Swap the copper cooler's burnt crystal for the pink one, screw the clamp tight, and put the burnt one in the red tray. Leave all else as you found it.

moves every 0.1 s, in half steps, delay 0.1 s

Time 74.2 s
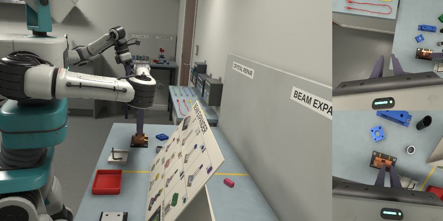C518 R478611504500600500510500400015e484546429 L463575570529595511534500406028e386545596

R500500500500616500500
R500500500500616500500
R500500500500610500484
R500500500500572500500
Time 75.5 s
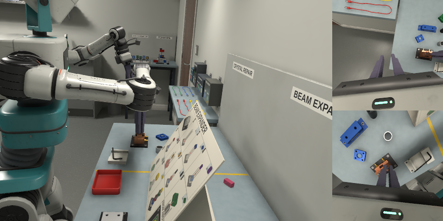C518 R478611504500600500440500420009e484548429 L463575570529595511534500406028e386545596

R500500500500384500500
R500500500500384500500
R500500500500384500500
R500500500500384500500
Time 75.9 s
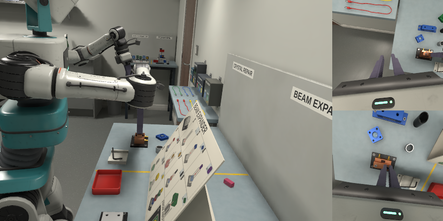C518 R478611504500600500523500403009e484546429 L463575570529595511534500406028e386545596

R500500500500384500500
R500500500500384500500
R500500500500384500500
R500500500500384500500
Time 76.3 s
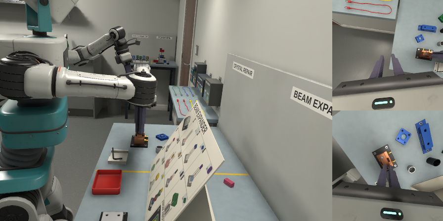C518 R478611503500600500590500457009e485544429 L463575570529595511534500406028e386545596

R500500500500384500500
R500500500500384500500
R500500500500386500500
R500502500500386500500
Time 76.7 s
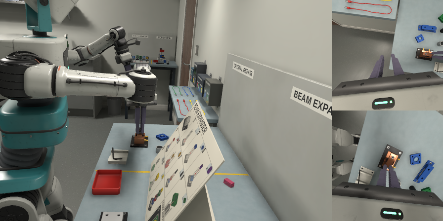C518 R478611503500600500590500543009e485542429 L463575570529595511534500406028e386545596

R500502500500384500500
R500502500500384500500
R500502500500384500500
R500502500500384500500
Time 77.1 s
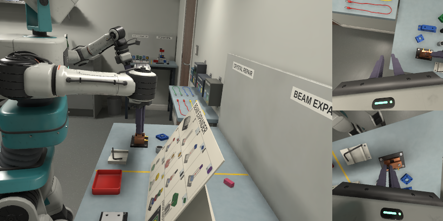C518 R478611504500600500524500597009e485541429 L463575570529595511534500406028e386545596

R500502500500384500500
R500502500500384500500
R500502500500384500500
R500502500500390500500
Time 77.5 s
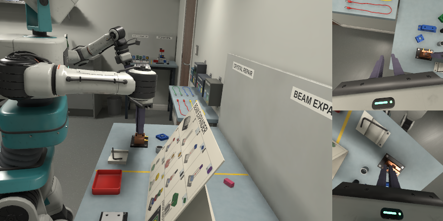C518 R478611504500600500440500580009e485540429 L463575570529595511534500406028e386545596

R500502500500430500500
R500502500500474500500
hold
hold
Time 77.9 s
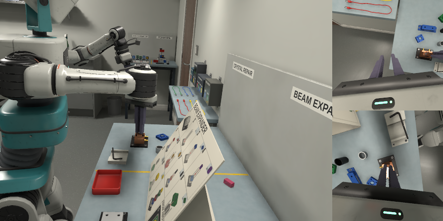C518 R478611504500600500407500538009e485540429 L463575570529595511534500406028e386545596

R500502500500502500510
hold
hold
hold
R500498500
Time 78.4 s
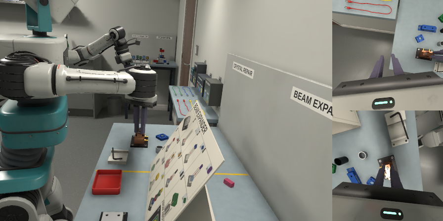C518 R478611503500600500407500538019e485540429 L463575570529595511534500406028e386545596

R500490500
R500482500502502499500
R500478500500518497500
R501478502500540497540
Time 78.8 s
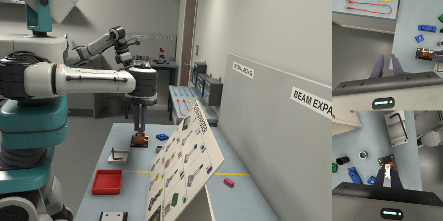C518 R478609503500600500408500540019e485539428 L463575570529595511534500406028e386545596

R499486506501568494540
R499496506502594493540
R499500506507606492540
R501500504508608491534
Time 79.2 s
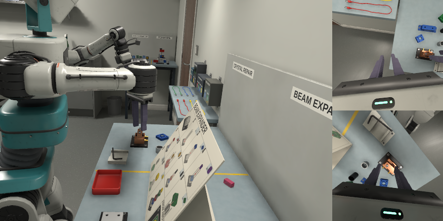C518 R478606504505600500446503584061e485537430 L463575570529595511534500406028e386545596

R499500506510608493500e498508507
R499502506510608493500
R501502504512606493500
R500500503514606492500
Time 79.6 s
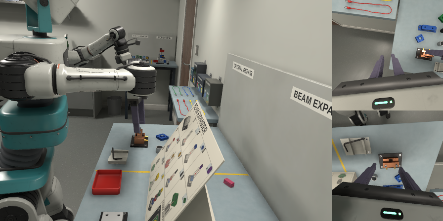C518 R478606506512599500525497597084e484538431 L463575570529595511534500406028e386546596

R498500504517608492500
R499502506520608493500
R501502504520606493500
R501500504521606494500
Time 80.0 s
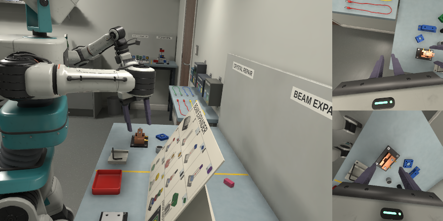C518 R478607506519598501587483546084e484539432 L463575570529595511534500406028e386546596

R499500506524606492500
R499500506524604492500
R499500506527604492500e494522509
R501500504530604493500
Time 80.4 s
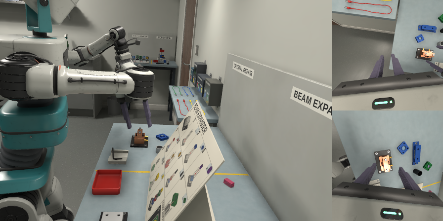C518 R478607508525597501591477467084e483541434 L463575570529595511534500406028e386546596

R501500504531604494500
R500502503532602493500
R498506504530594493500
R501510504528582494500e496504508
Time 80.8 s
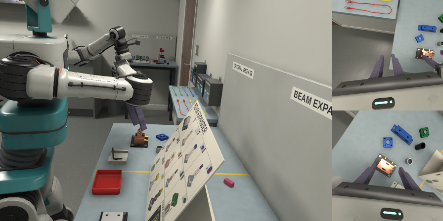C518 R478607508531595502538489408084e481547436 L463575570529595511534500406028e386546596

R500522503519554496500e498502504
R500534500509524498500
R500536500
R502526499500502500500
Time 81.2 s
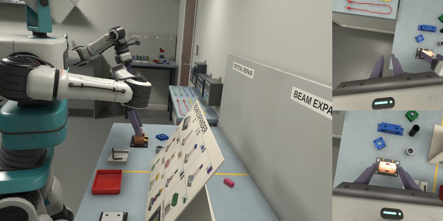C518 R478613509534594502505500400084e481549437 L463575570529595511534500406028e386546596

R500516500
R498508501500500500460
R500502500500500500460
R500500500500500500460
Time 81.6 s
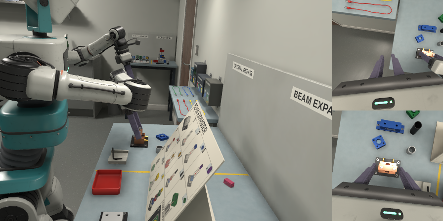C518 R478616509534594502505500400084e480552437 L463575570529595511534500406028e386546596

hold
R500500500
R500500500500500500460
R500500500500500500490
R500500500500500500490
R500500500500500500490
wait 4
R500496500
R500494500
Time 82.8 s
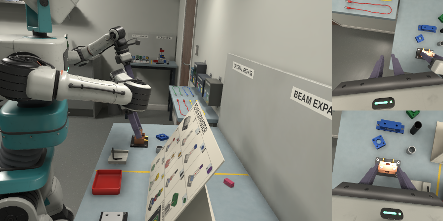C518 R478616509534594502505500400067e480552437 L463575570529595511534500406028e386546596

R500492500
R500490500
R500492500
R500494500
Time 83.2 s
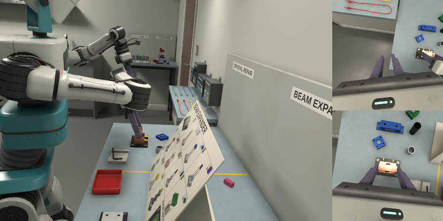C518 R478614509534594502505500400067e480551437 L463575570529595511534500406028e386546596

R500492500
R500492500
hold
hold
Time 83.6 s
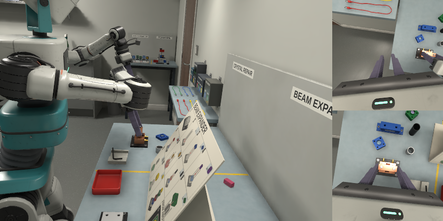C518 R478613509534594502505500400067e480550437 L463575570529595511534500406028e386546596

R500492500
R500484500
R500470500
R502456499500498500500 L500500497
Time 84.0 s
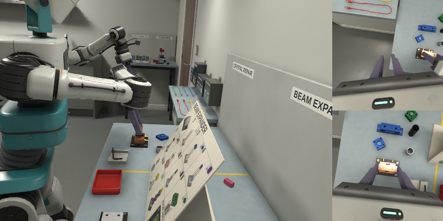C518 R478611509534594502505500400067e480549437 L463575570529595511534500406028e386546596

R513440490502494499500e512458486 L504508482499502498500
R526428478500490497500e521438464 L510516460500506497500
R544422465502482496500e525438444 L517524432501510494500
R558422457504478495500e525450424 L521532412500512493500
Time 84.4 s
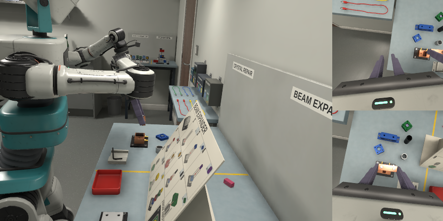C518 R482597506535593505511501401067e483540433 L464577564531594510531500405028e388547596

R561422452505476494500 L522536403500514493500e552518483
R561422452504476492500 L524536402501514492500e557510480
R561422452502476493500 L524534402501514492500e562516476
R564422452502476493500 L522536403500514493500
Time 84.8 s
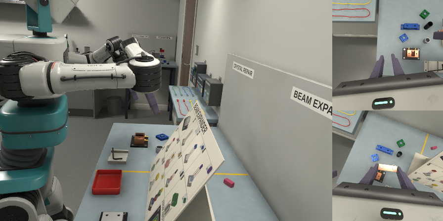C518 R496579495538591515530503405067e488531415 L470585542538592507521499402028e399551592

R564422452503476490500 L522536403501514492500
R561420452504478489500 L522536403501514492500
R561420452504478489500 L522536406501514492500
R563422450502476489500 L521538414501512492500
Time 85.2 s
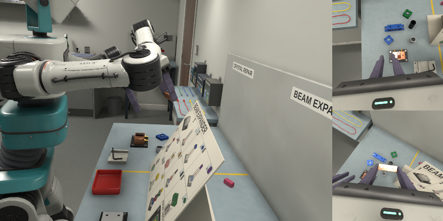C518 R510562484540588525547504412067e488525398 L475593521543590504511499401028e415558584

R563422450502476489500 L514544439501508494500
R561424454503478488500 L508550467
R548438464503484490500 L502542486499502498500
R531458474501488492500 L500530497
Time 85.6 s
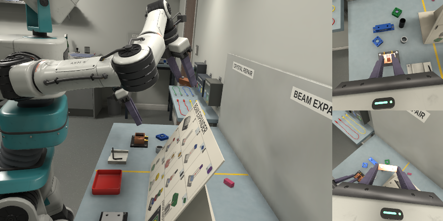C518 R524545474542584534561501421067e485522385 L478603509546589503506500400028e423564575

R516478488 L500516500
R505492496
hold
L498500501
L498502501
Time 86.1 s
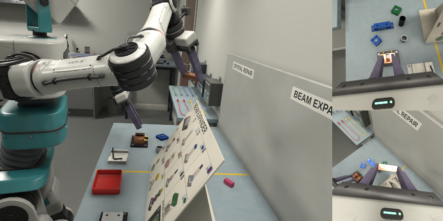C518 R527542472543583536564500424067e484521383 L478606509547588502505500400028e421567575

L500512500
L503524500
L503532500
L501536502
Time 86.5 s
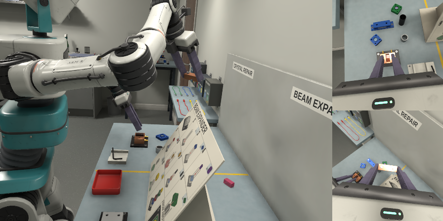C518 R527542472543583536564500423067e484521383 L478609509547588502505500400028e420568575

R500498500 L500528500
L498516501
L500508500
L500502500
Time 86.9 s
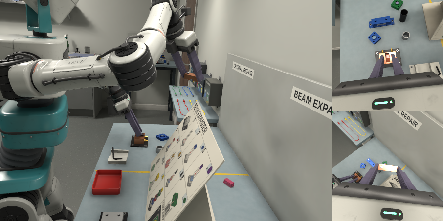C518 R527542472543583536564500423067e484521383 L478615509547588502505500400028e418570576

hold
L498500501500500500482
L500500500
hold
hold
